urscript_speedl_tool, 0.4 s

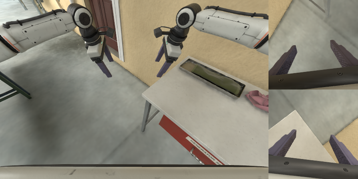R 134 370 446, -18 97 17, 2 -17 98, 98. L -133 369 444, 18 97 18, 2 17 -98, 99. Base. Head 0 52. Camera 1331, 0 79 62, 100 0 0

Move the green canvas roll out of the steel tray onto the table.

speedl(in_tool([-0.003, -0.001, -0.002, 0.00, 0.00, 0.00]), a=5) # right
rq_move(59) # right
speedl(in_tool([0.004, -0.002, 0.000, -0.01, 0.01, 0.02]), a=5) # left
rq_move(59) # left
set_base([0.027, 0.000, -0.116])
set_head([0.00, 0.00])
